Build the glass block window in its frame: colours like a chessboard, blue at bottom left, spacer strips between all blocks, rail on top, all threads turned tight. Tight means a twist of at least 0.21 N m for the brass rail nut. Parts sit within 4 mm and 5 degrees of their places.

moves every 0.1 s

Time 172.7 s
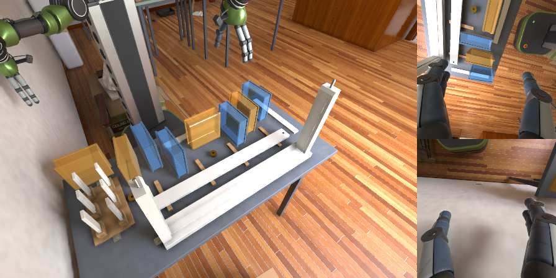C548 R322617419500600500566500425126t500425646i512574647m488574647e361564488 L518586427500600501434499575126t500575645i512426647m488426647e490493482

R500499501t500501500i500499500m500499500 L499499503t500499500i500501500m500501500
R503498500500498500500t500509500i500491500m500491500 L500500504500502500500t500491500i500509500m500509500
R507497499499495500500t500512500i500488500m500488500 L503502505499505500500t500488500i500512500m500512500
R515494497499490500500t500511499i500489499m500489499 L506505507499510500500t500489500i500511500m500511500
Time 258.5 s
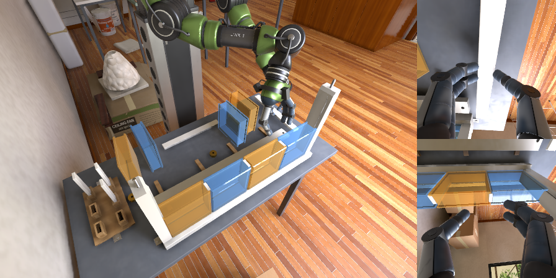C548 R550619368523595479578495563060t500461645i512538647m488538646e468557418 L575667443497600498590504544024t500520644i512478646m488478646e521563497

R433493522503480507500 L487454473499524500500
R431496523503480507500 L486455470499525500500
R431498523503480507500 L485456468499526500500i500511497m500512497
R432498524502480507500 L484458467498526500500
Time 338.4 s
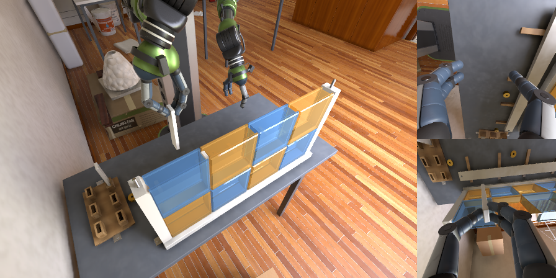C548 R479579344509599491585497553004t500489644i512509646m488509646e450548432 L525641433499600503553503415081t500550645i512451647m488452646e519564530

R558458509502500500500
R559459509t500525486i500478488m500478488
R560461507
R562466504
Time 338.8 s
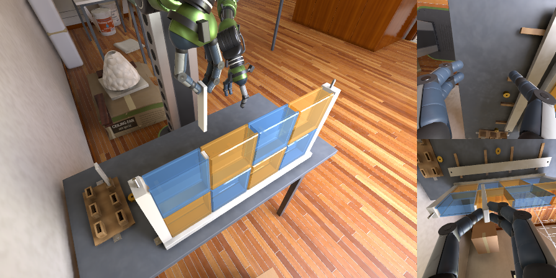C548 R498566347509599493585497553003t500489644i512509646m488509646e462540427 L525641433499600503553503415081t500550645i512451647m488452646e519564530

R564474501499499500500
R562485499499499499500
R556495497498499498500
R544502497498500498500
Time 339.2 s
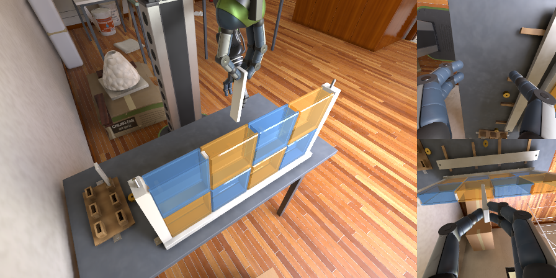C548 R518560347509599492584497554003t500489644i512509646m488509646e474529423 L525641433499600503553503415081t500550645i512451647m488452646e519564530

R531506498498500498500
R518507498
R509506500
R503503500
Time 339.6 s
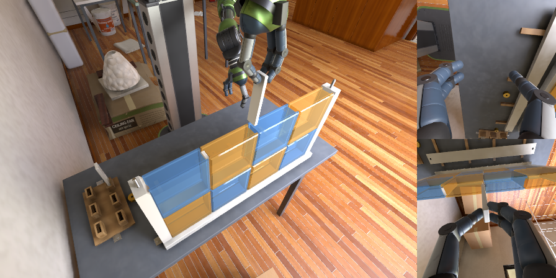C548 R527562346510599490584496554003t500489644i512509646m488509646e478525423 L525641433499600503553503415081t500550645i512451647m488452646e519564530

hold
R499500501499500500500
hold
hold
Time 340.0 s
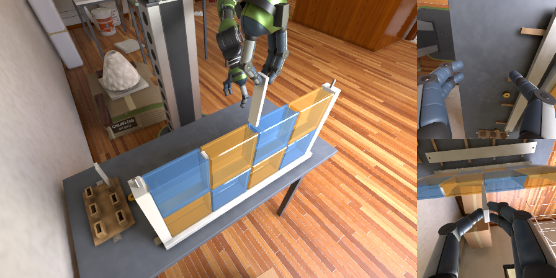C548 R527563346510599490584497554003t500489644i512509646m488509646e478525423 L525641433499600503553503415081t500550645i512451647m488452646e519564530

hold
R498502500501500498500
R498506500501500497500
R498509499
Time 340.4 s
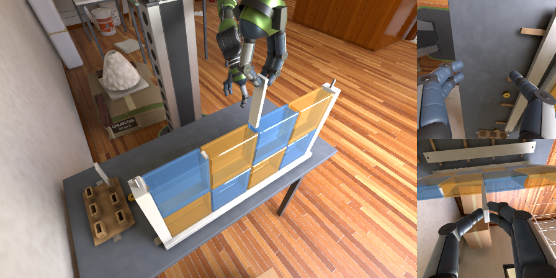C548 R527564346512599490584495554003t500489644i512509646m488509646e477526423 L525641433498600503553503415081t500550645i512451647m488452646e519564530

R499510500
R499510501
R499509502
R499508502
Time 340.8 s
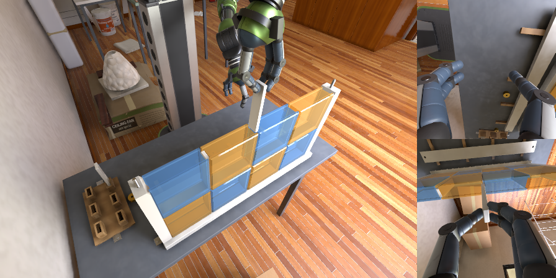C548 R527567346513599491584494554003t500489644i512509646m488509646e476527423 L525641433499600503553503415081t500550645i512451647m488452646e519564530

R499506501
R499504501
hold
Rt500524487i500477488
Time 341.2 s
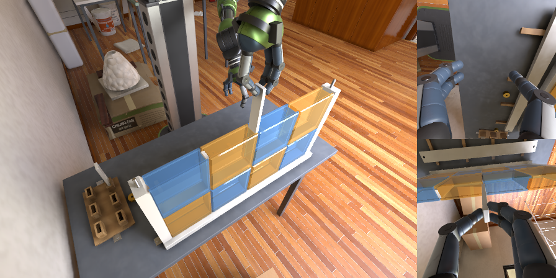C548 R526569346513599491584494554003t500488644i512509646m488509646e476527423 L525641433499600503553503415081t500550645i512451647m488452646e519564530

hold
hold
R500508502
R500519502
R500535503501500501500
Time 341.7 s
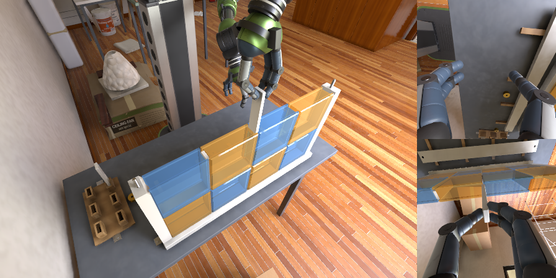C548 R527572346513599491584494554004t500488644i512509646m488509646e476527424 L525641433499600503553503415081t500550645i512451647m488452646e519564530

R500546502
R500552502
R500552502
R499543502
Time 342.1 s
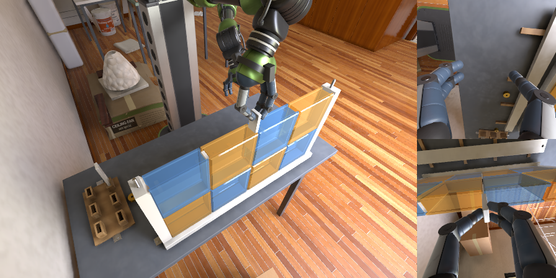C548 R527589346512599492584494554003t500488644i512509646m488509646e476528424 L525641433499600503553503415081t500550645i512451647m488452646e519564530

R499532502
R499518502
R499509502
hold
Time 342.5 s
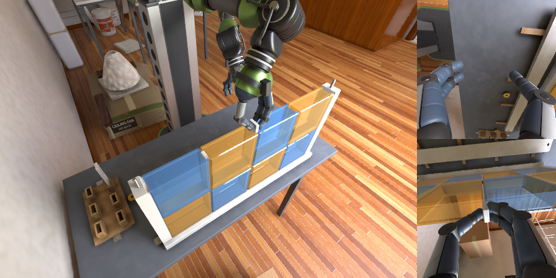C548 R527596346512599492584494554003t500488644i512509646m488509646e476527423 L525641433499600503553503415081t500550645i512451647m488452646e519564530

hold
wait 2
R499497501t500518491i500482491m500483491
R499496501t500506498i500494498m500494498
R499495501t500499500i500501500m500501500
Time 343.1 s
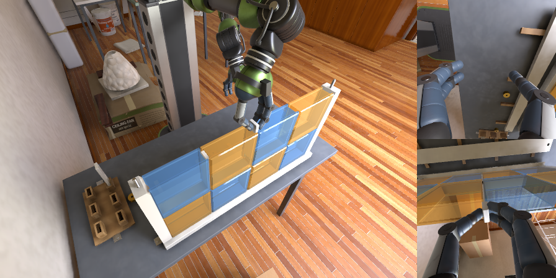C548 R527596346512599492584494554005t500488644i512509646m488509646e476527423 L525641433499600503553503415081t500550645i512451647m488452646e519564530

R499495501t500498500i500502500m500502500
R499490502t500498500i500503500m500503500
R497485502t500497500i500504500m500504500
R486482503t500488500i500513500m500513500
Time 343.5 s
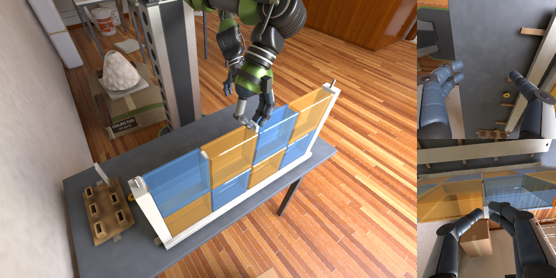C548 R527593346512599492584494554011t500485645i512513647m488513647e476528424 L525641433498600503553503415081t500550645i512451647m488452646e519564530

R471483505499500499500t500490501
R454490506498500498500
R440500507498500498500
R433509507498500498500
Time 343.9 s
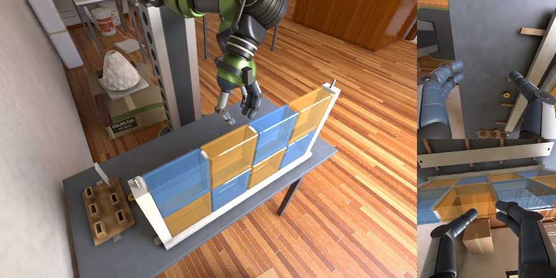C548 R515590347514599490584494554032t500475646i512524647m488524647e467539429 L525641433498600503553503415081t500550645i512451647m488452646e519564530

R430515507497500499500
R431519506497500499500
R432522506497500499500
R433524505
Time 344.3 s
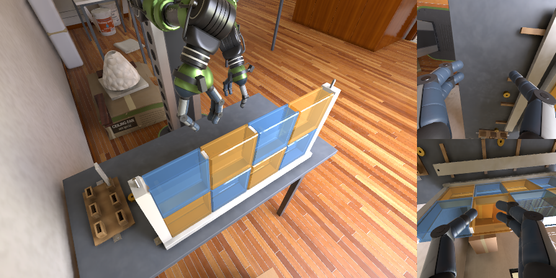C548 R492595348516598487584494554033t500475646i512524647m488524647e452550437 L525641433498600503553503415081t500550645i512451647m488452646e519564530

R433525505497500499500
R433525505
R433525505497500499500
R433525505497500499500
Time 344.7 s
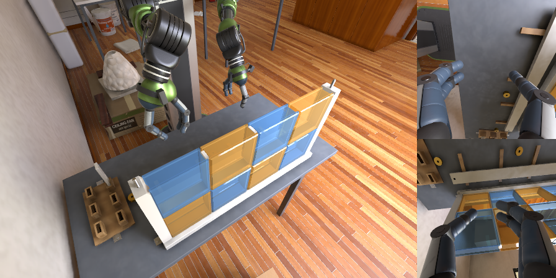C548 R470604348517597485584494554033t500475646i512524647m488525647e441557445 L525641433498600503553503415081t500550645i512451647m488452646e519564530

R433526505497500499500
R433526506497500499500
R434525506496500500500
R434525506496501499500
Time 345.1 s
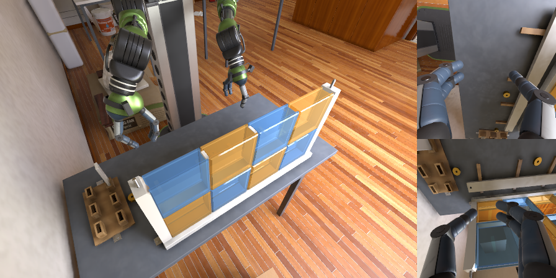C548 R448612348519597482584494555033t500475646i512524647m488525647e432560452 L525641433499600503553503415081t500550645i512451647m488452646e519564530

R434526505
R434526505497501499500
R434527506497500500500
R435527506496500499500
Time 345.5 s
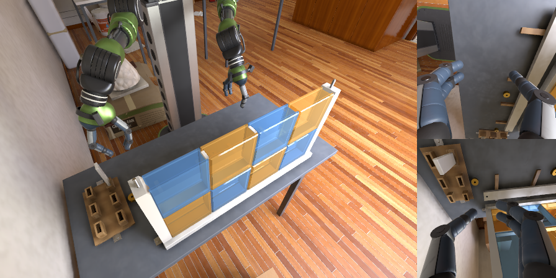C548 R427621349520596479584495554033t500475646i512524647m488525647e427561457 L525641433499600503553503415081t500550645i512451647m488452646e519564530

R438529506496500499500
R445529506496501499500
R455528505
R468523504497500500500
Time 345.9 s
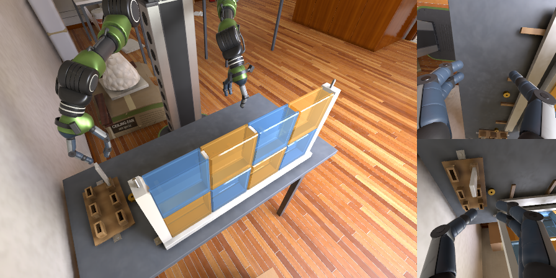C548 R408631350522594475584495554033t500475646i512524647m488525647e423562457 L525641433499600503553503415081t500550645i512451647m488452646e519564530

R479518503
R489511502
R496506502
hold
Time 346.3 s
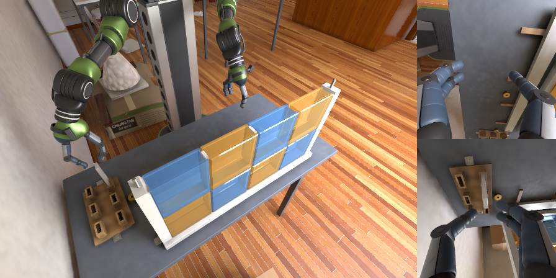C548 R403636350522594474584496555033t500475646i512524647m488525647e421561457 L525641433499600503553503415081t500550645i512451647m488452646e519564530

hold
R500499501
R500499501
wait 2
R500507501499501500500t500505500i500495500m500495500
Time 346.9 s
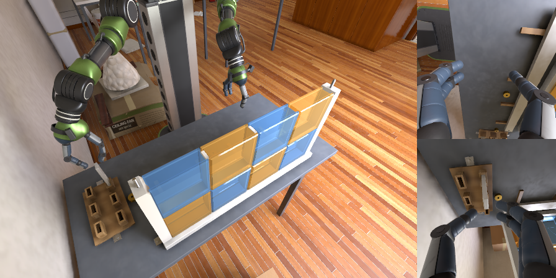C548 R403636350521594474584496555032t500475646i512524647m488524647e421561456 L525641433499600503553503415081t500550645i512451647m488452646e519564530

R500514501
R500520501t500505500i500495500m500495500
R500519500t500505500i500495500m500495500
R501514501t500505500i500495500m500495500
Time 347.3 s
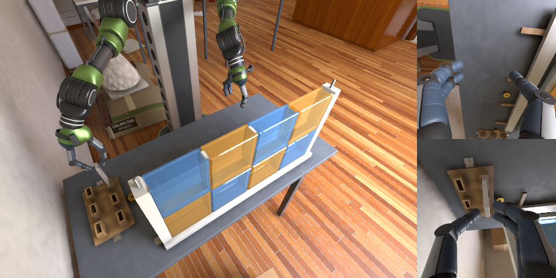C548 R403643349521594473584496554019t500482646i512518647m488518647e421561455 L525641433499600503553503415081t500550645i512451647m488452646e519564530

R501508501t500505500i500495500m500495500
Rt500505500i500495500m500495500
R500500501t500505500i500495500m500495500
Rt500505500i500495500m500495500
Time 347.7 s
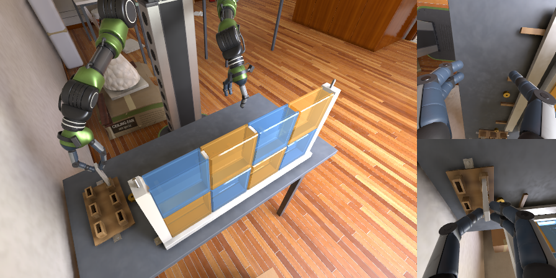C548 R403644349521594473584497554008t500487646i512513647m488513647e421561454 L525641433499600503553503415081t500550645i512451647m488452646e519564530

Rt500503500i500495500m500495500
Rt500506497i500495498m500496498
Rt500517491i500488494m500488494
Rt500526485i500480490m500481490
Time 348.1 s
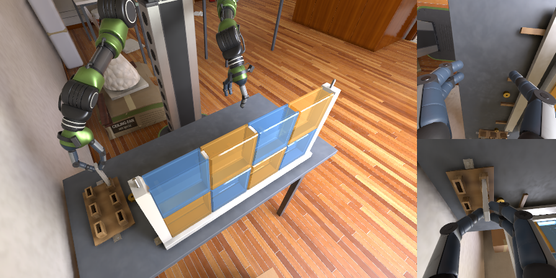C548 R403644349521594473584496554005t500489645i512511647m488511646e421561454 L525641433499600503553503415081t500550645i512451647m488452646e519564530

Rt500527483i500478488m500479489
Rt500526484i500478489m500478489
hold
R501498501
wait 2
R500489502
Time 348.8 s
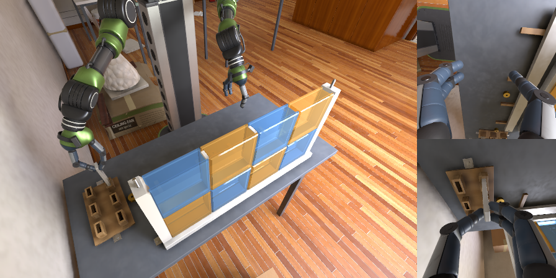C548 R403644349521594473584496554004t500490644i512511646m488511646e421561454 L525641433499600503553503415081t500550645i512451647m488452646e519564530

R501478502
R505464502
R512455503
R527450504
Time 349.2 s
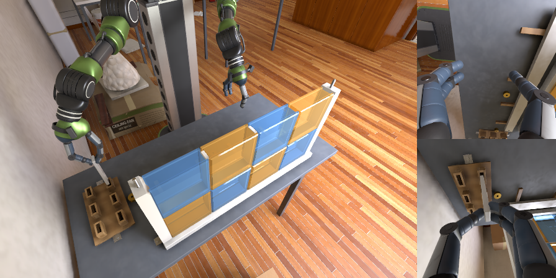C548 R405633350521594473584497554003t500490644i512511646m488511646e422561457 L525641433499600503553503415081t500550645i512451647m488452646e519564530

R542451505
R555454506
R562458506
R565460507
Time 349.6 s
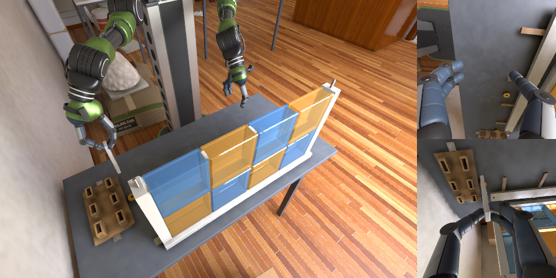C548 R422618352521594472584497554003t500490644i512511646m488511646e425563463 L525641433499600503553503415081t500550645i512451647m488452646e519564530

R566462507
R566463508t500525486
R566463508
R567463508
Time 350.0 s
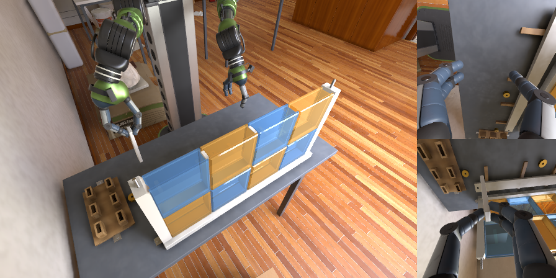C548 R443606354521594472584497554003t500490644i512511646m488511646e428563464 L525641433499600503553503415081t500550645i512451647m488452646e519564530

R567464507
R567464507
R567464508
R566464508
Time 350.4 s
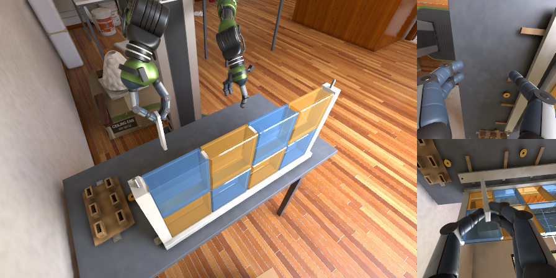C548 R465595357521594472584497554003t500490644i512511646m488511646e433562460 L525641433499600503553503415081t500550645i512451647m488452646e519564530

R566464508501499500500
R566463508
R567463508
R567464509i500477488
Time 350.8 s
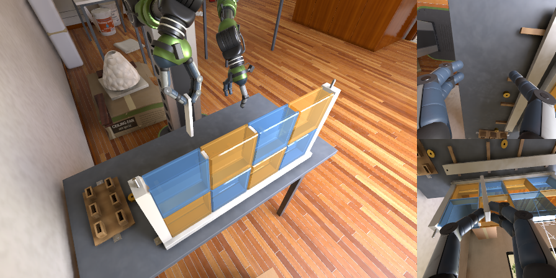C548 R487583360521594473584497554003t500490644i512511646m488511646e442559453 L525641433499600503553503415081t500550645i512451647m488452646e519564530

R566464509501500500500
R566464509
R566463509
R567464508
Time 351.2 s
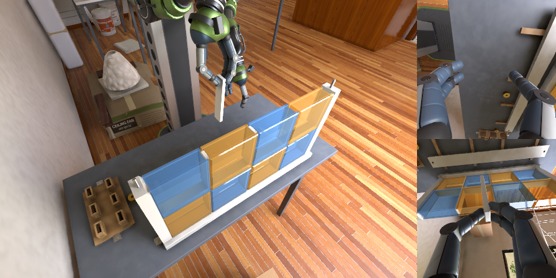C548 R509572363520594474584497554003t500490644i512511646m488511646e455553446 L525641433499600503553503415081t500550645i512451647m488452646e519564530

R567464508
R568467507501500500500
R569469506
R570476504500500499500
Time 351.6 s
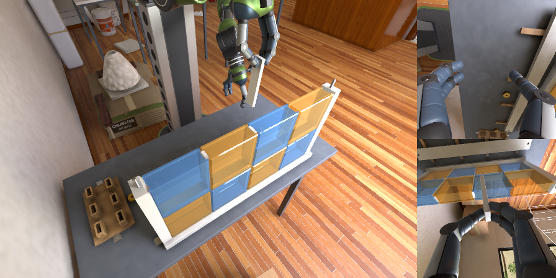C548 R531562365520595474584497554003t500490644i512511646m488511646e471543440 L525641433499600503553503415081t500550645i512451647m488452646e519564530

R570483502499500499500
R565492501
R556500500498500499500
R542505500
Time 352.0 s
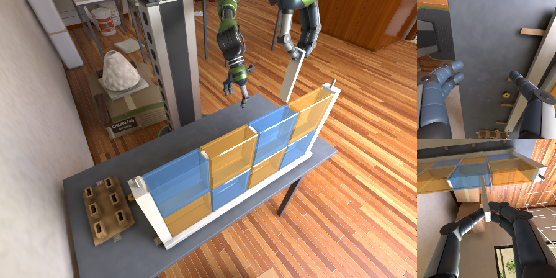C548 R552560366520594473584497554003t500490644i512511646m488511646e485530437 L525641433499600503553503415081t500550645i512451647m488452646e519564530

R528508501
R514506500
R505505501
hold
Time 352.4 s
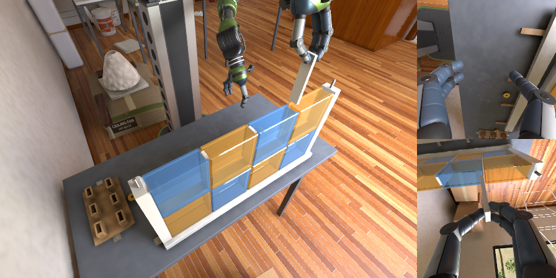C548 R557562366521594473584497554003t500490644i512511646m488511646e489526437 L525641433498600503553503415081t500550645i512451647m488452646e519564530

R499501501500500499500
Rt500524487
R499499501
hold
hold
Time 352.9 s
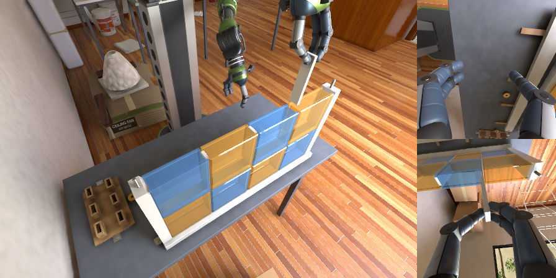C548 R558562366521594473584496554004t500490644i512511646m488511646e489526437 L525641433498600503553503415081t500550645i512451647m488452646e519564530

hold
hold
R498499501
R497499501
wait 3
R499505500501498498500
